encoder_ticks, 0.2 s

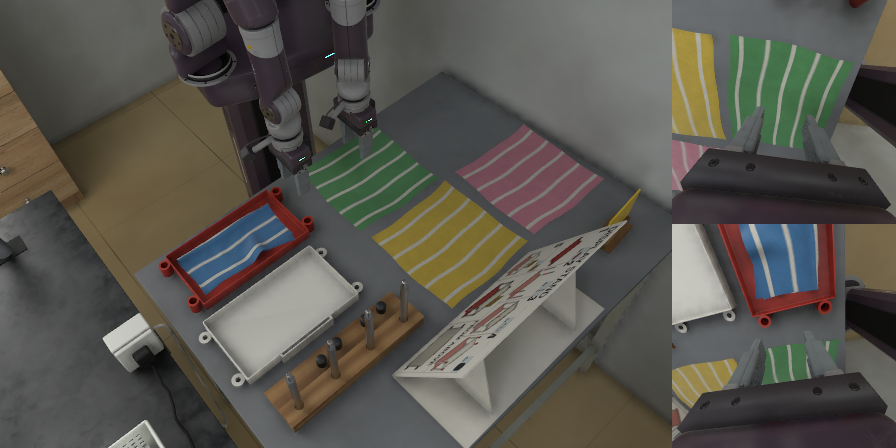R joints -13 8 58 108 -5 5 -77, 298 -135 131, 1 0 -100, -100 -8 -1, 54. L joints -33 43 5 135 -4 -4 133, 288 38 131, 1 -1 -100, -100 -9 -1, 54. Torso joints 789. Base. Camera 1123 -462 1122, -54 27 -80, 54 84 -8
1896,2140,2712,3278,1996,2105,1177,54,1668,2540,2104,3584,2000,2003,3557,54,789,0,0,2048

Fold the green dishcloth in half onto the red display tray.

1822,2167,2701,3258,2059,2111,1189,57,1731,2539,2129,3599,2043,1970,3452,57,788,0,0,2048
